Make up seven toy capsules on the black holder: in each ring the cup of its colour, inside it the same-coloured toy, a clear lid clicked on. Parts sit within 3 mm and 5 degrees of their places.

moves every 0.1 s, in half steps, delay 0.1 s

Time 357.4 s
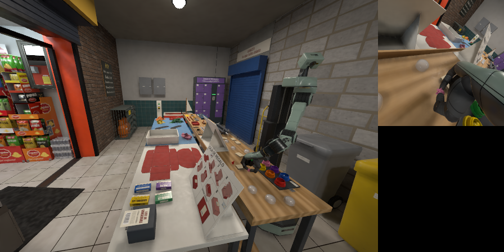C516 R608629438499600500437500578003t522539629i525569631m508553579r487549570e693585477

R550492530501476498500
R554500535500472500500
R559500538500470500500
R566502542501468498500
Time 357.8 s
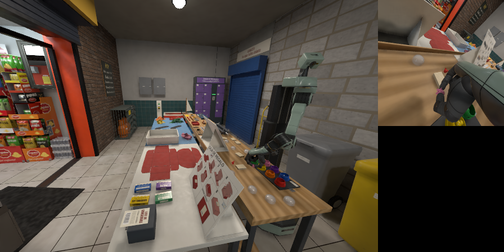C516 R619626445499600499423500564003t522539629i525569631m508554578r487551569e705599488

R570502544501466498500
R571502542501464498500
R571500542501464498500
R571502545500464500500
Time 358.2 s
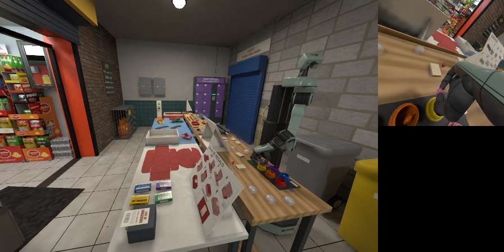C516 R634626454500600499409500542003t522539629i525569631m508554578r487551569e719609502

R571502545500464500500
R567502540501466498500
R555504533501472498500
R541510525501480498500
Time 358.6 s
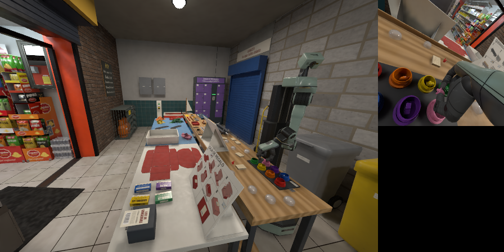C516 R649626464499600500401500516003t522539629i525569631m508554578r487551569e733615516

R523518515501490498500
R509520505500496500500
R502512501
hold
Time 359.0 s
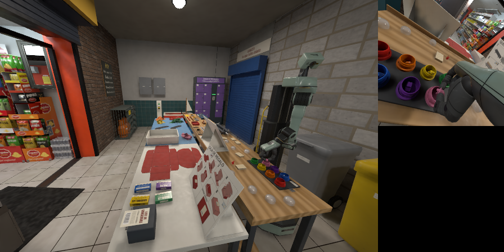C516 R653630467500600500400500509003t522539629i525569631m508554578r487551569e737616521

R500500500
hold
Rt501503499i500498499
Rt500501500i500499500
Rt500499500i500501500
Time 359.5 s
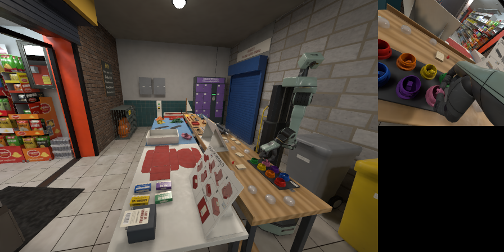C516 R653630467500600500400500509004t523538629i525569631m508554578r487551569e737616521

hold
Rt500499500i500501500
Rt500499500i500501500
Rt500496500i500504500
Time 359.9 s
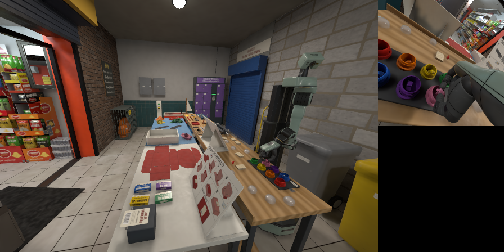C516 R653630467500600500400500509006t522537629i525570631m508554578r487551569e737616520

Rt500493499i499509499m500499504r500499503
Rt500495500m500499507r500499506
Rt500499500m500499508r500499507
Rt500502500m499500507r500499506
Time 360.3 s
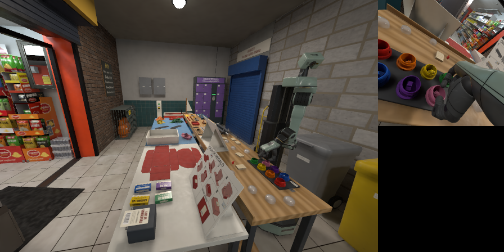C516 R653630467500600500400500509015t522531629i524579630m508552585r487550575e737616520

Rr500499504
Rr500499503
Rm500500501
hold
R499496502t500498500i499502500
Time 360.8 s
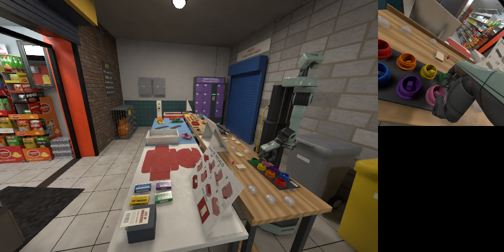C516 R653630467500600500400500509014t522533628i524579630m508552589r487549579e737616520

R495482502500498500500t500494500i499506500
R483468502500496500500i499505500
R451472505501492498500
R420482508501488498500
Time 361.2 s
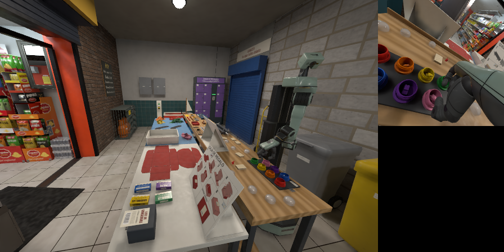C516 R648625467500600500400500505022t522527628i523585630m508552589r487549579e733615517

R400492510500484500500
R393498511499482502500
R392498513499482502500
R392498513499484502500
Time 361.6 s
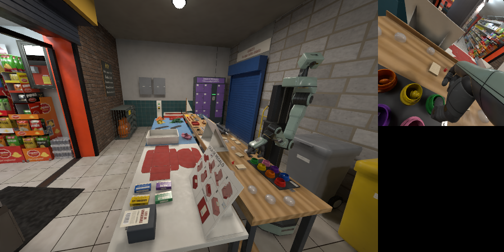C516 R625624469501600500400501492022t522527628i522585630m508552589r487549579e718611512

R390500512499484502500
R392500513499482502500
R399500512499484502500
R412500510500486504500
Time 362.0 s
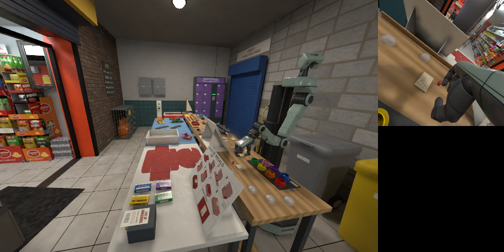C516 R601624471502600500402502480022t522527628i522585630m508552589r487549579e701604511

R436500508500490504500
R460500505499494502500
R481500501
hold
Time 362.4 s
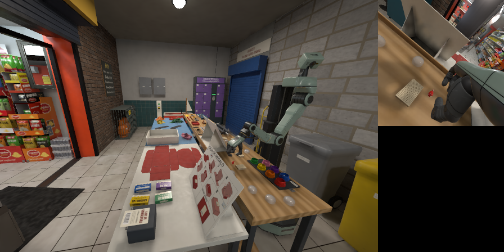C516 R591624472501600500403501474022t522527628i522585630m508552589r487549579e693600510

hold
hold
hold
R499512497
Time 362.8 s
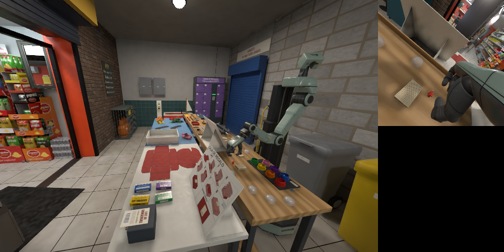C516 R591624472500600500403500474022t522527628i522585630m508552589r487549579e694600510

R497524494
R496536491
R494544490
R495546493
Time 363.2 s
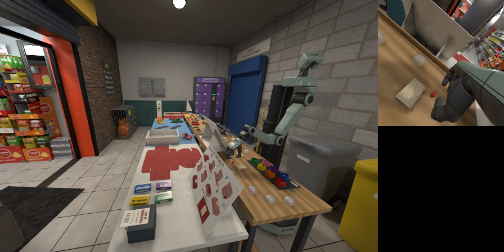C516 R590631470501600500403501474022t522527628i522585630m508552589r487549579e695601510

R497540496
R500530500
R500520500
R500512500
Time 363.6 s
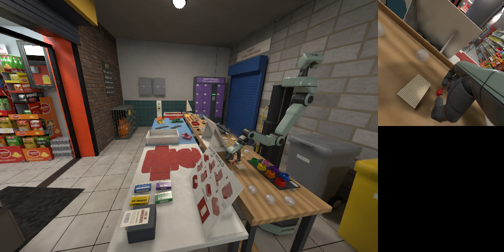C516 R590638470501600500403501474022t522527628i522585630m508552589r487549579e696602511

hold
hold
Rt500501500i500498500
Rt500505500i501495500
hold
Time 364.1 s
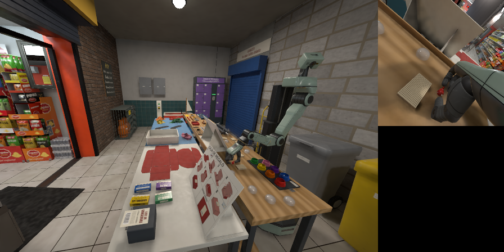C516 R590639470500600500403500474020t522529628i523583630m508552589r487549579e696602511

Ri501495500
Rt500502500i500495500
Ri500495500
Rt500502500i500495500
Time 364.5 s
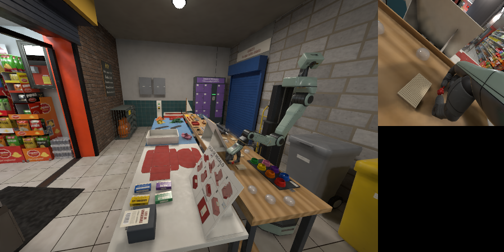C516 R590639470500600500403500474012t522533628i523577631m508552589r487549579e696602511

Rt500503500i501495500
Ri500499500
Rt500501499i500498499r500500499
Rt500502499i500497498m500500496r500500496
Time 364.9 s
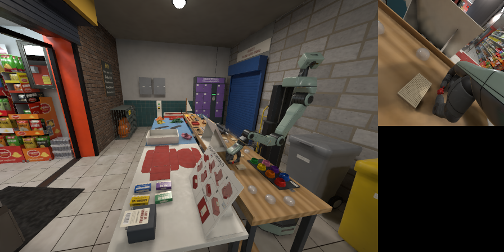C516 R590639470500600500403500474010t522534629i524575631m508552589r487549579e696602511

hold
Rt500503499i501496498m500500496r500500496
Rm500500496r500500497
Rm500500496r500500497
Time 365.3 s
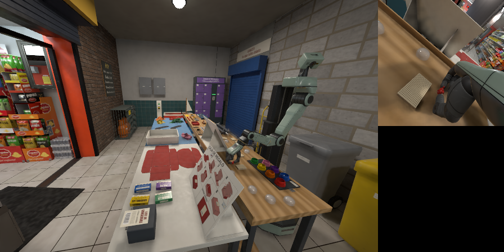C516 R590639470500600500403500474009t522535628i524574630m508552584r487549574e696602511

R502498501m500500496r500500497
R502484501m500500496r500501497
R505468496500498500500
R514452483500494500500
